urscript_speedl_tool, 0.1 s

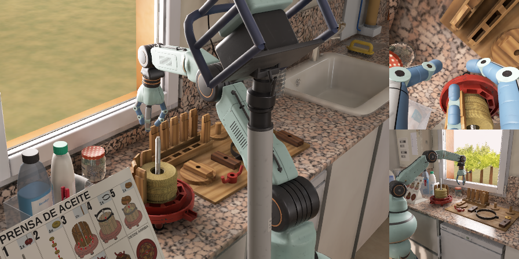R -121 861 1733, -5 100 6, 84 7 -54, 40, tips 0 -28 147, 24 14 147, -24 14 146. Base. Camera 1060, 2 45 89, 100 -4 0

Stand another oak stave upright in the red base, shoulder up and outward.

speedl(in_tool([0.199, -0.089, 0.054, 0.16, -0.02, 0.53]), a=5)
rq_move(184)
set_thumb([0.000, 0.000, 0.000])
set_index([0.000, 0.000, 0.000])
set_middle([0.000, 0.000, 0.000])
set_base([0.000, 0.000, 0.00])
